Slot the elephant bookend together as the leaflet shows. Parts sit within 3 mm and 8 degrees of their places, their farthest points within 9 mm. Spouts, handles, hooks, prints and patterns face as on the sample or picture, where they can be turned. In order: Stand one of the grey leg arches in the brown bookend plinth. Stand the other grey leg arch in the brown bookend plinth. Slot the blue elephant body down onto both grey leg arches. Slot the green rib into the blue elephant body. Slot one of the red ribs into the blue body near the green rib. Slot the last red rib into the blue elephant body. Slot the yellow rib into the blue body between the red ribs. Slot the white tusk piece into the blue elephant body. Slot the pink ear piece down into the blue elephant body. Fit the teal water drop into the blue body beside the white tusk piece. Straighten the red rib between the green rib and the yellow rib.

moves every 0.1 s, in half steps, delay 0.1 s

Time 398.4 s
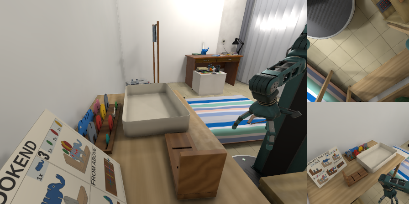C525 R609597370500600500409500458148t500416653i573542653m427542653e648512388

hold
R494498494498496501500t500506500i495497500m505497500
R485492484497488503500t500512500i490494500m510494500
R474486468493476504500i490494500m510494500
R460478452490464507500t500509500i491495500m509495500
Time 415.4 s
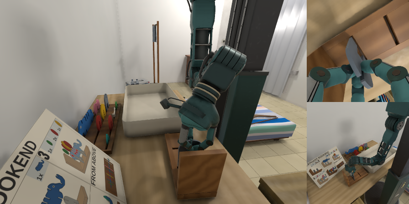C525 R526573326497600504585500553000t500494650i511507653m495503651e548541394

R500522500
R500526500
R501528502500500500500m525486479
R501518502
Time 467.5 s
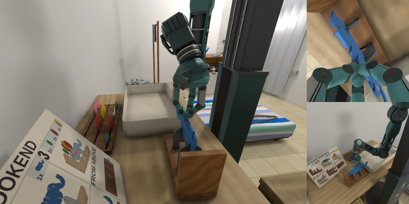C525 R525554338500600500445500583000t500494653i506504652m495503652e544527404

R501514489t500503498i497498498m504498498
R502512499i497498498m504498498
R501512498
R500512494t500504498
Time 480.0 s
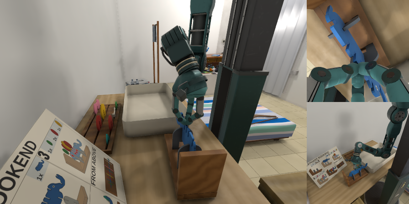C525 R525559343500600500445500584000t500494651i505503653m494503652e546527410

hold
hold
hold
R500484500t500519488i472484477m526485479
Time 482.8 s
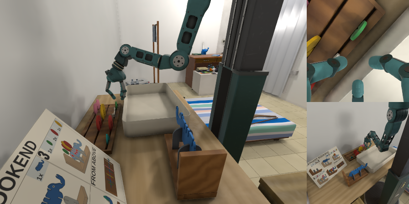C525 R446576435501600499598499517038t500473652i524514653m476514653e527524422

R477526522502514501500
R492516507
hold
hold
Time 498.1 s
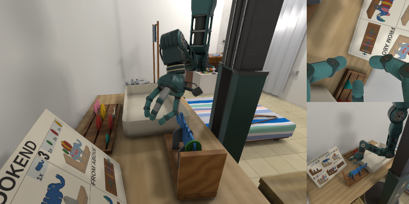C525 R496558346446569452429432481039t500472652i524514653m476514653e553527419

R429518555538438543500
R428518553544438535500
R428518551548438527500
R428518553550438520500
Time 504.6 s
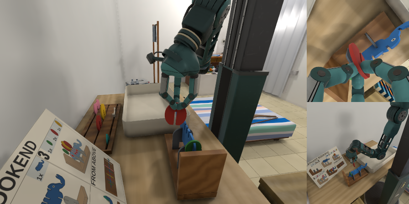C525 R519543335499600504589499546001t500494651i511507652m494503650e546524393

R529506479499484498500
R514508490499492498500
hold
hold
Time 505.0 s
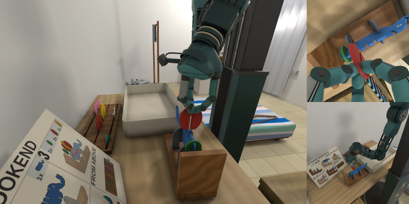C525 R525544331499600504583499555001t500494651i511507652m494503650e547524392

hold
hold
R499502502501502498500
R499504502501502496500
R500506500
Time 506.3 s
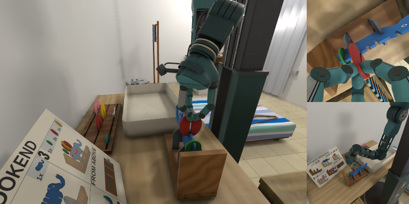C525 R525552331501600504584497555001t500494651i511507652m494503650e547525396

R499536502
R499536502
R500534500
R500530500
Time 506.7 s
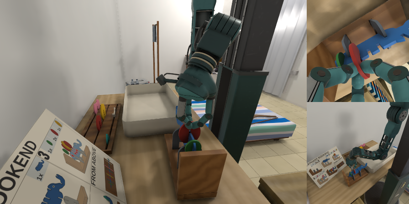C525 R525559331501600504584497555001t500494651i511507652m494503650e548526399

R500520500
hold
R500504500
hold
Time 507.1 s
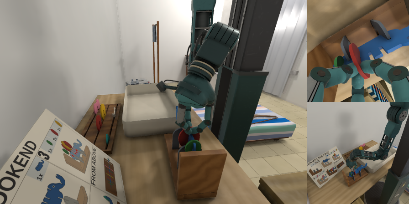C525 R525561331501600504584497555001t500494651i511507652m494503650e548526400

Ri472484479
Rt500512492i478488485m516491488
Rt500499498i493496495m502499497
Rt500489501i503502500m491505502
Rt500489502i505503501m490506503
Rt500489502m490506503
Rt500495501i505503501
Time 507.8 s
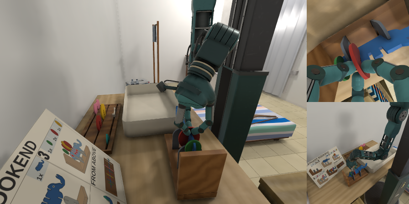C525 R525561331501600504584497555016t500482652i514508651m486508652e548526400

Rt500499501m498501501
R500500500t500501500i505503501
R500484500i504502502
R500470500
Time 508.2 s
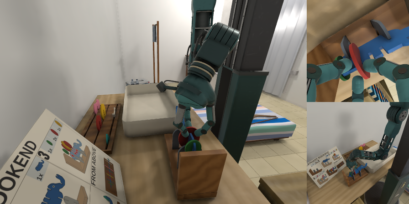C525 R525561331501600504584496555021t500481653i517510652m483510653e548526399

R500472487i499500501
R502486479
R501504483i497498499
R501520496
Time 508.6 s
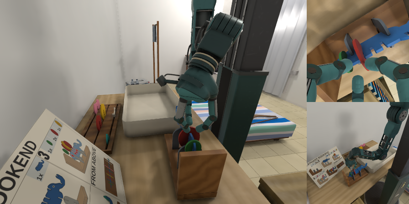C525 R525557328501600504584497555022t500482652i518510653m484509653e547525395

R500526500
R500528500
R499514498
R499500496
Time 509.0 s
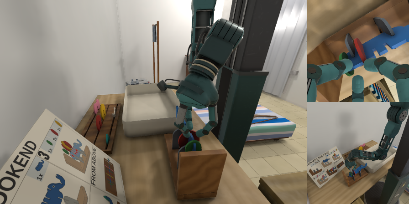C525 R525561328501600504584497555020t500482652i516509652m484509653e547525396

R499498496
hold
Ri498499500
hold
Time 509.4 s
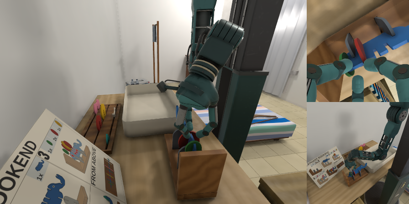C525 R525560328501600504584496555021t500482652i517510653m484509653e547525396

R500498500t500497500i501500500m498501499
R500486500500502500500t500491500i507504500m493504500
R494472502500504500500i508505500m493504500
R472474517500514500500
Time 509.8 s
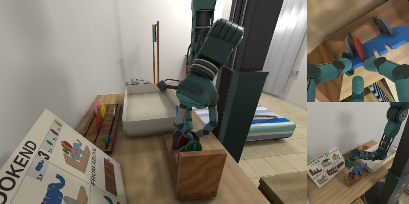C525 R525557328501600504584497553032t500475652i521512653m479512653e547525395

R444484536501524502500i503502500
R423498549501534502500
R414510555501540502500
R411516557500542500500
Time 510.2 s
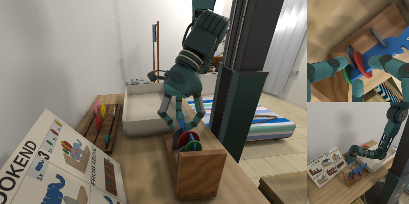C525 R513556336502600504593497536037t500473652i524514653m477513653e544526398

R410516555499542502500
R410516555499542502500
R413516556501542502500
R411516557501542502500
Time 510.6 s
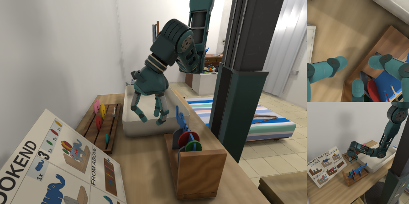C525 R491560349503600502600497502037t500473652i524514653m477513653e540526400

R410516555501542504500
R410516555501542504500
R412516554501540502500
R411516557499540502500
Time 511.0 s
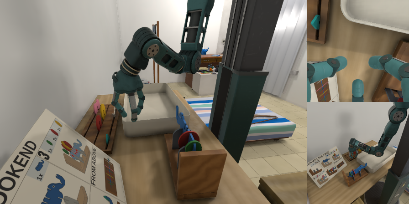C525 R474563360502600502597498475037t500473652i524514653m477513653e533524399

R411516557499542502500
R411516557501542504500
R412516554501542504500
R412516554501542502500
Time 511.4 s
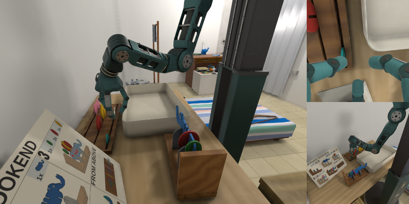C525 R455567372501600501584499447037t500473652i524514653m477513653e522521398

R412516554501540502500
R419516550501538502500
R432516544501532502500
R454520529501522502500
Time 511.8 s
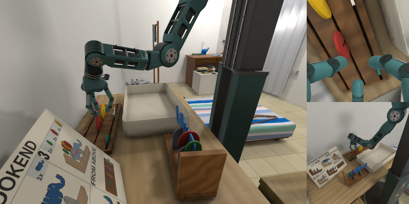C525 R437570383501600500565499424038t500473652i524514653m477513653e507514397

R477522513501510502500
R495516504
R500504500
hold
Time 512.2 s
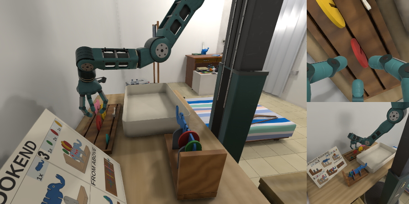C525 R433574386500600500560500420038t500473652i524514653m477513653e504512397

hold
R501508502t500502500i497498500m503498500
R501518502498502501500t500504500i495497500m505497500
R501526502t500504500
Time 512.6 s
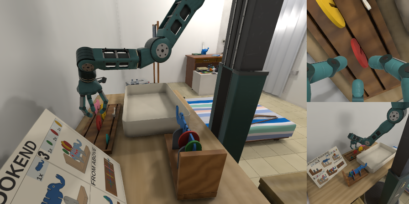C525 R433575386500600500560500420035t500474652i523513653m478513653e504512397

R500526500t500504501i495497500m505497500
R500522500t500504501i495497500m505497500
R500516500t500505500i495497500m505497500
R500508500t500506500i495497500m505497500
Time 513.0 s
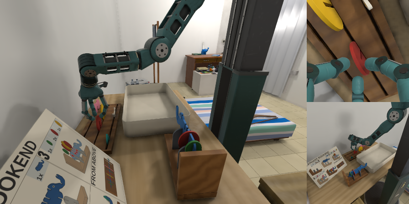C525 R433580386500600500559500419023t500479653i517510653m484509653e504511397

Rt500506500i495497500m505497500
R500500500t500506500i495497500m505497500
Rt500506499i495497499m506497499
Rt500506499i499499499m504498499
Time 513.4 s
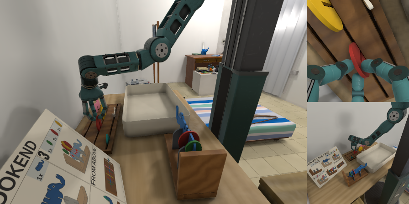C525 R433581386500600499559500419010t500487653i512507653m489506653e503511397

Rt500506500m501499499
Rt500505500
Rt500501500i497498499m502499499
Rt500508495i486492492m513493493
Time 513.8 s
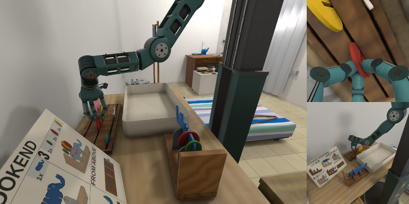C525 R433581386500600499559500419007t500491653i513508653m490506653e504511397

Rt500516489i475486483m523487484
Rt500522485i469482476m528484478
Ri471483477
R500498500i471483478
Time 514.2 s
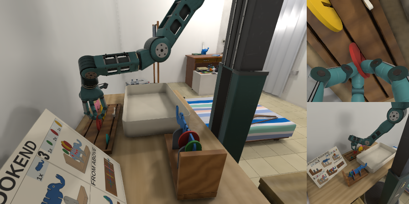C525 R433581386500600499559500419001t500493651i511507652m494503651e504511397

R500492500t500519487
R500486500
R500476500
R500470500
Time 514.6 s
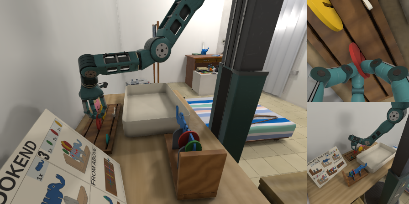C525 R433578386500600499559500419001t500493651i511507652m494503651e504512397

R500480500
hold
hold
R500486500
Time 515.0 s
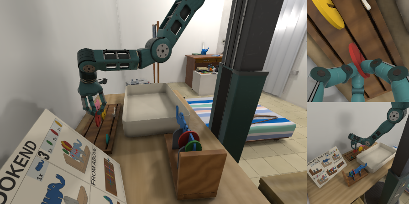C525 R433575386500600499559500419001t500493651i511507652m494503651e504512397

R502466499500498500500
R511446495502494499500
R526436488502488499500
R551440474502476499500
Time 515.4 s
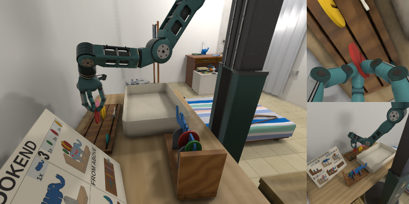C525 R434567385500600500562500421001t500494651i511507652m494503651e507514397

R572450463502466499500
R587464457501460498500
R593476455501456498500
R593482455501454498500
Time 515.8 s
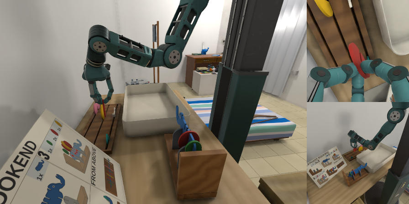C525 R450557377500600501579501439001t500494651i511507652m494503651e520520398

R593482455501456498500
R593482455501456498500
R592482453499456498500
R592480453499456496500
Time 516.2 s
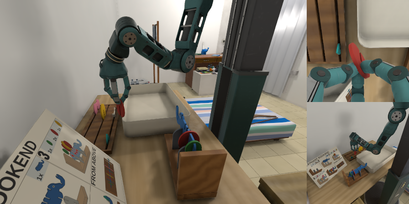C525 R472553366500600503596501473001t500494651i511507652m494503651e533525400

R592480453501456496500
R593482455501456498500
R593482455501456498500
R592480453501456498500
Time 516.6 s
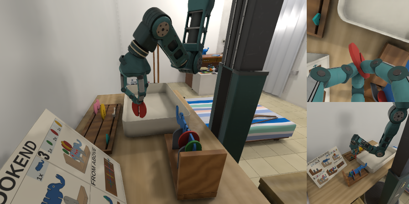C525 R490549358500600504600500501001t500494651i511507652m494503651e541526402

R592480453501456498500
R592482453501456498500
R590482454501456496500
R585484457501460496500
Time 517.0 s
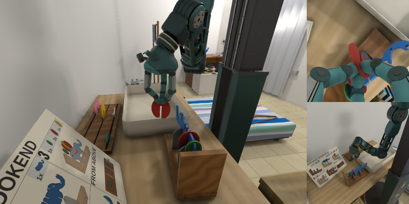C525 R510545348499600505594499534001t500494651i511507652m494503651e545526401

R574488463499466498500
R552498472499476498500
R531506484499486498500
R513508494499494498500
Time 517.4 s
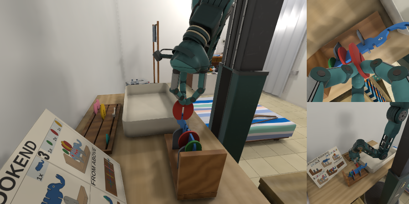C525 R524543341499600505584498554001t500494651i511507652m494503651e547526399

hold
R500500500499500498500
hold
R499500498
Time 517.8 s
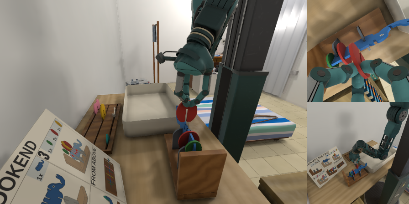C525 R525544341500600505583497555001t500494651i511507652m494503651e548526399

hold
R498502501499502498500
R498504501501502496500
R500506500
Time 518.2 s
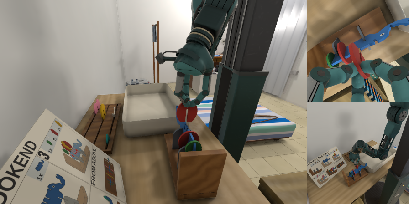C525 R524544341501600505584496554001t500494651i511507652m494503651e547526399

R500506500
R500510500
R500516500
R501520502
